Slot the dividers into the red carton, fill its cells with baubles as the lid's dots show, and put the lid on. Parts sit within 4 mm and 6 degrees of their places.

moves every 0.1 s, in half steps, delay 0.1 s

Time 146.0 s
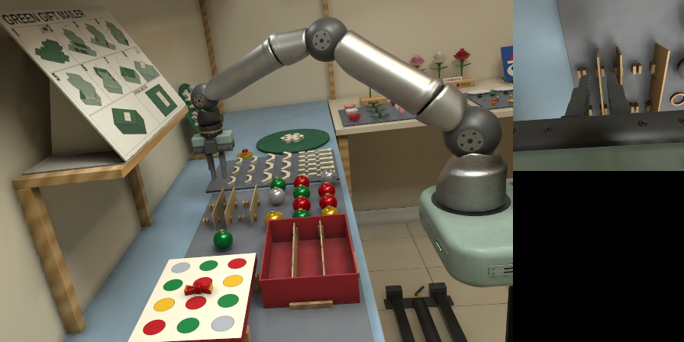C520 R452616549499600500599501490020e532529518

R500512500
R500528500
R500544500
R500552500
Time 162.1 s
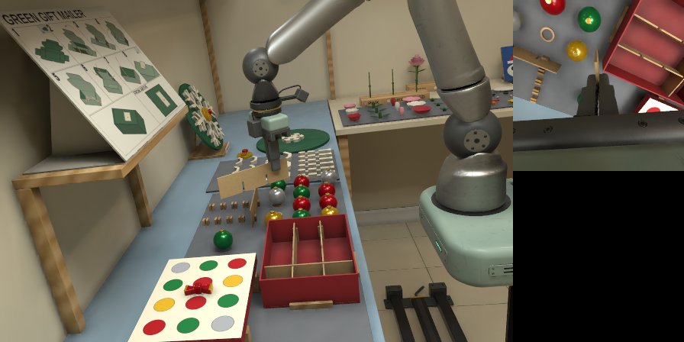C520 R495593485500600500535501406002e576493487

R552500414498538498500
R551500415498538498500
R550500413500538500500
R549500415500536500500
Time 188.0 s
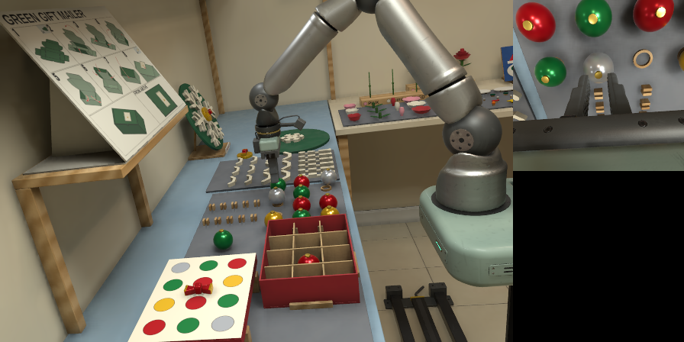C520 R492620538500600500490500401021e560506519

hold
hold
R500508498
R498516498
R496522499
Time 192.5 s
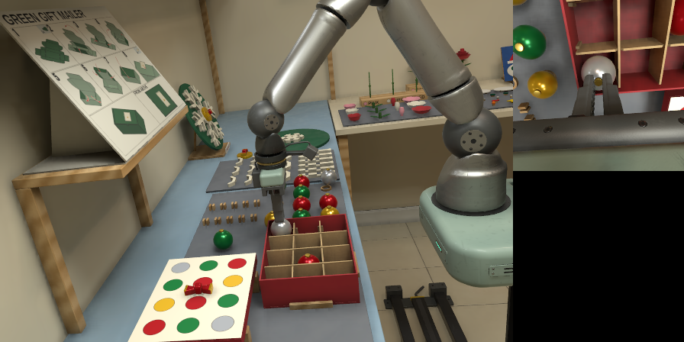C520 R491621476500600500490500401009e556502496

R500526500
R500514500
R500506500500500500512
hold
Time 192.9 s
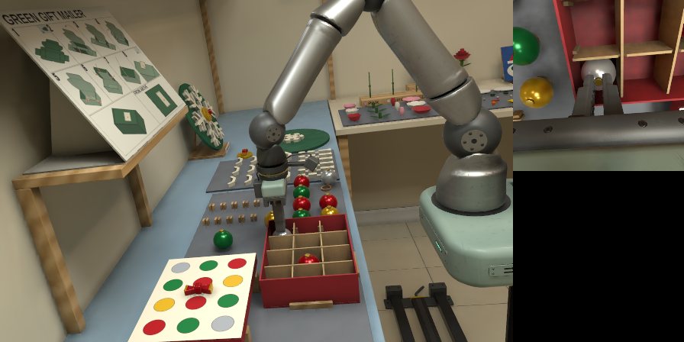C520 R491625476500600500490500401021e554503496

hold
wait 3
R500486500
R501472504
R507460523
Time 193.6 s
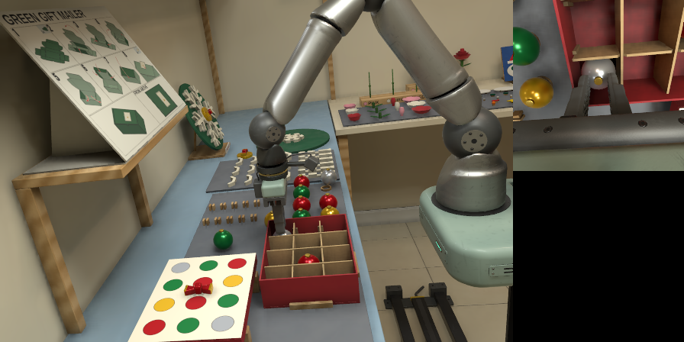C520 R491622476500600500490500401021e556502496

R513456544
R522470569
R526490589
R527500599
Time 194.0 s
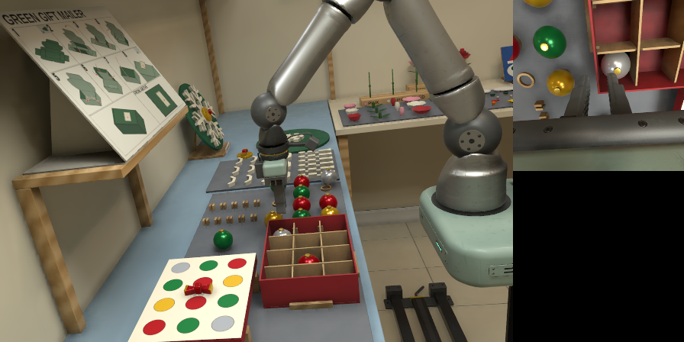C520 R495615488500600500490500401021e565499499

R529500596
R529498596
R529498596
R529498596e520500531
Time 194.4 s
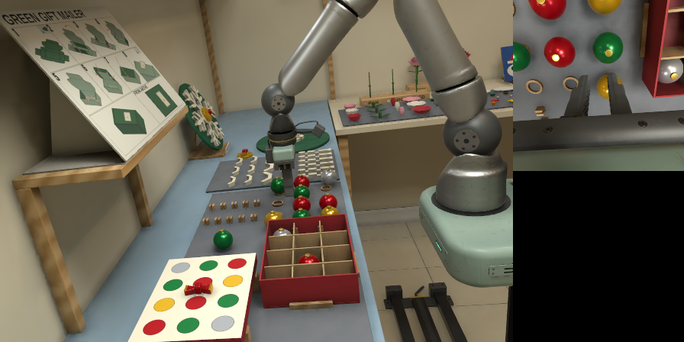C520 R501615510500600500490500401021e570497504

R527500595
R526500589
R523502575
R517510556
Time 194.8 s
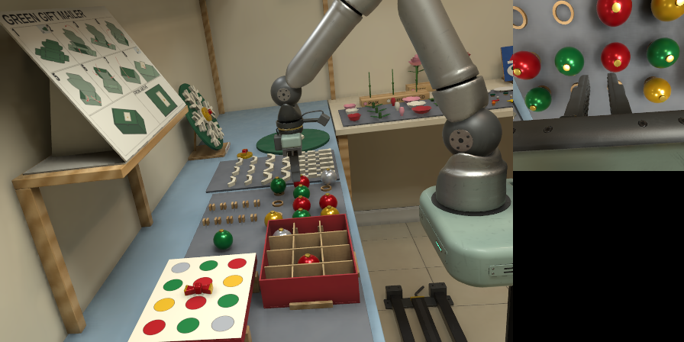C520 R507615529500600500490500401021e573498510

R510520539
R504524520
R502524508
R500516502
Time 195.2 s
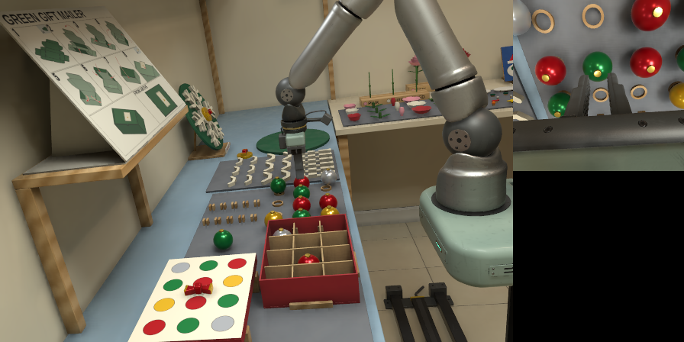C520 R509619537500600500490500401021e571500514

hold
hold
hold
R498508498
R498516498
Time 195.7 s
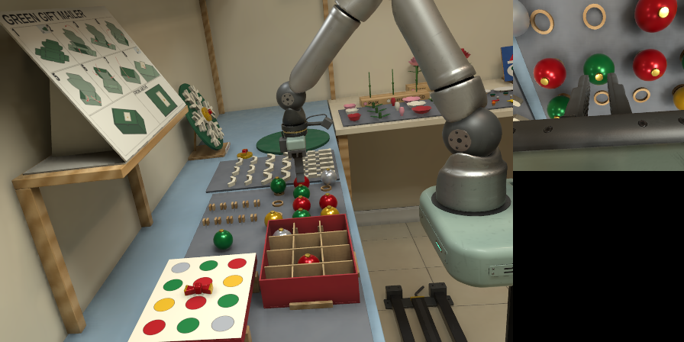C520 R509621537500600500490500401021e571500514

R498520500
R498520500
R498514498
R500506498
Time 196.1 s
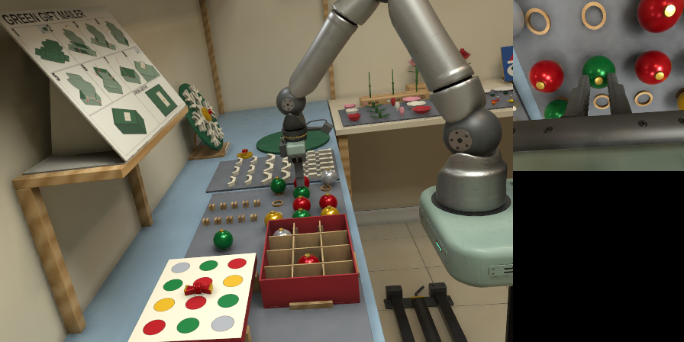C520 R509625537500600500490500401021e568502516

hold
hold
R500500502500500500487
hold
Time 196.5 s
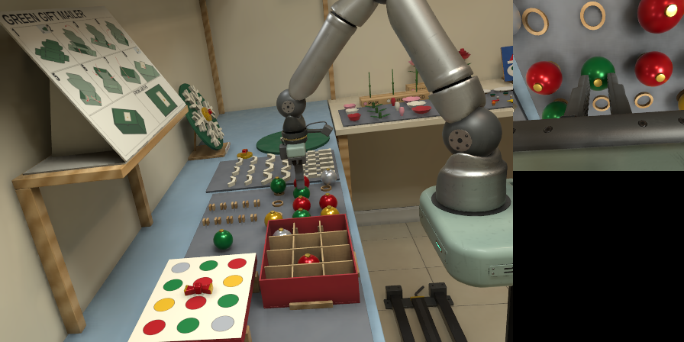C520 R509625536500600500490500401021e568502516

R500500500
hold
hold
R500502500500500500497
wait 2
R500488500
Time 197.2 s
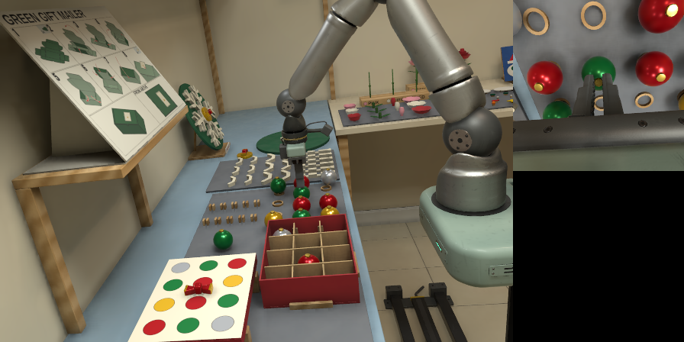C520 R509625537500600500490500401009e568502516

R500470498
R500444492
R502426479
R505430454
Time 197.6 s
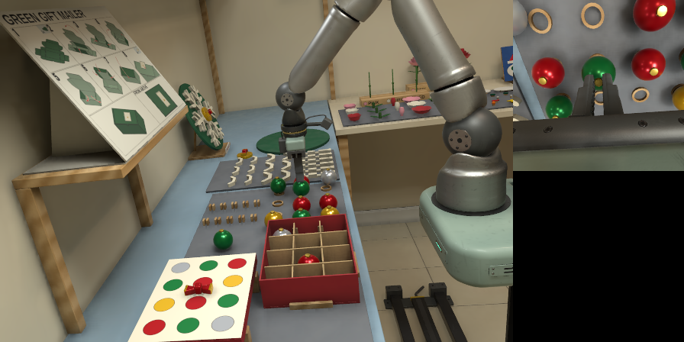C520 R509616535500600500490500401009e574498510

R506446427
R509472409
R511490400
R510500396
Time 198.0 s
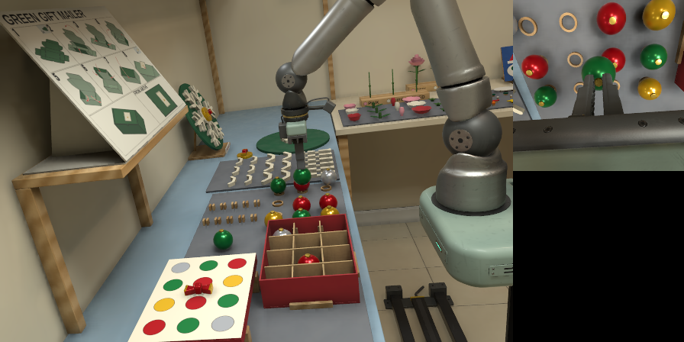C520 R510607519500600500490500401009e581493498

R511502398
R511502398
R511502398
R511500398
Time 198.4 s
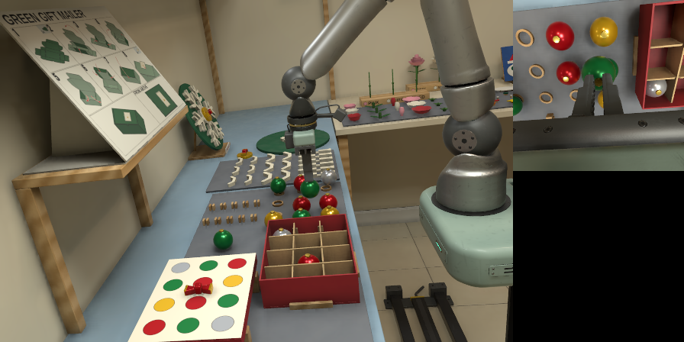C520 R513607496500600500490500401009e584492491

R511500398
R511502398
R511502398
R511500398
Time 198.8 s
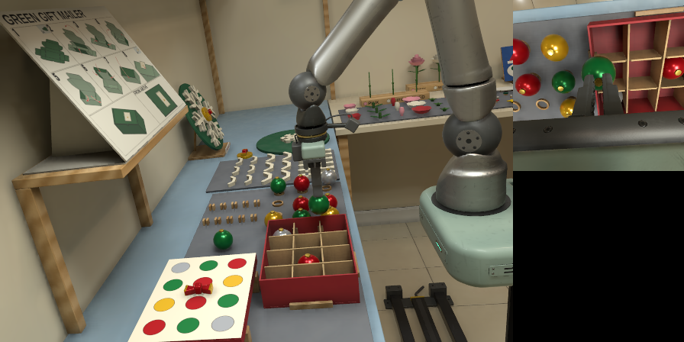C520 R515607473500600500490500401009e584492487

R509500398
R509502402e471506498
R509502413
R506500438
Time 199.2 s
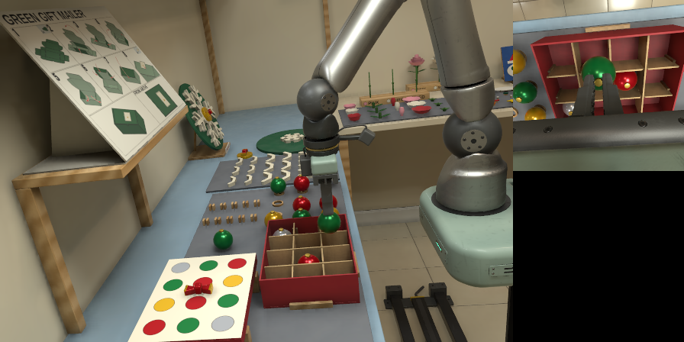C520 R517608452500600501490501401009e579493485

R504500458
R500500482
hold
R500500500
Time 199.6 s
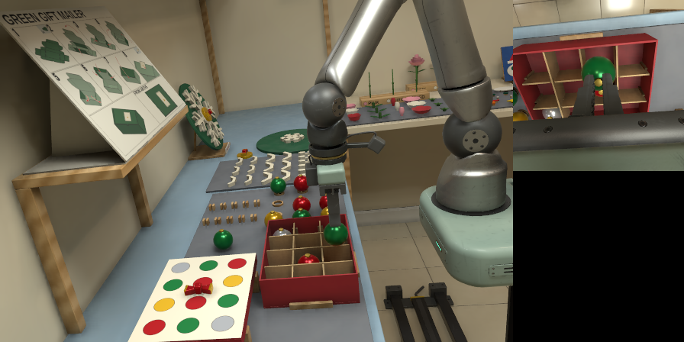C520 R518607444500600500490500401009e577493484

hold
R500502500
R500510500
R500520500
R500536500
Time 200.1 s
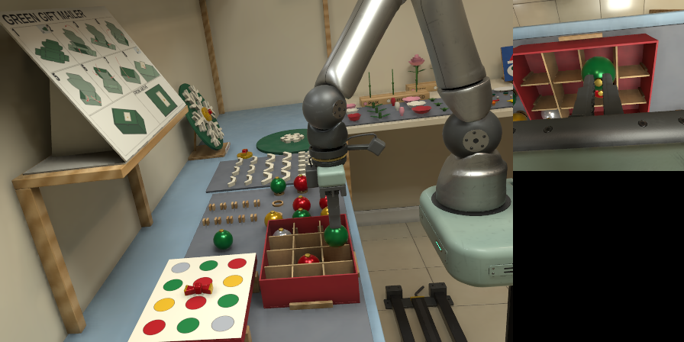C520 R518610444500600500490500401009e575494485

R500550500
R500554500
R500548500
R502538500
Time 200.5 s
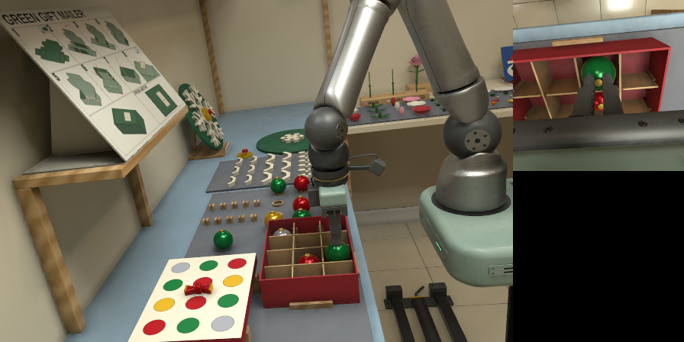C520 R518621444500600500490500401009e566497485

R502526500
R500514500
R498506500500500500512
hold
